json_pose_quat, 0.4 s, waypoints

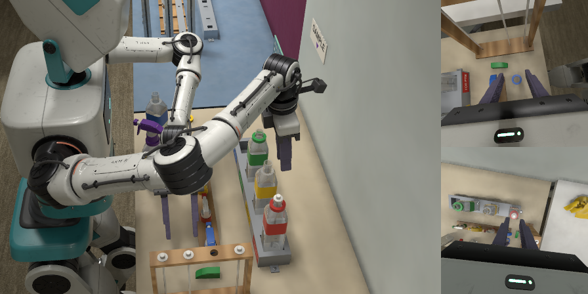R 551 -156 370, 13 0 -99, 0 -100 0, 28. L 302 -143 114, 0 -48 -88, -100 0 0, 60. Base. Camera 268 -1012 1241, 11 72 -68, 99 -13 2
{"right": {"position": [0.551, -0.156, 0.370], "rotation": [0.000, 0.998, 0.000, 0.063], "gripper": 0.028}, "left": {"position": [0.302, -0.143, 0.114], "rotation": [0.174, 0.685, -0.686, 0.173], "gripper": 0.060}, "base": [0.000, 0.000, 0.000]}

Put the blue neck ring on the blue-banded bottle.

{"right": {"position": [0.551, -0.156, 0.369]}, "left": {"position": [0.301, -0.144, 0.018], "rotation": [0.175, 0.684, -0.686, 0.177]}}
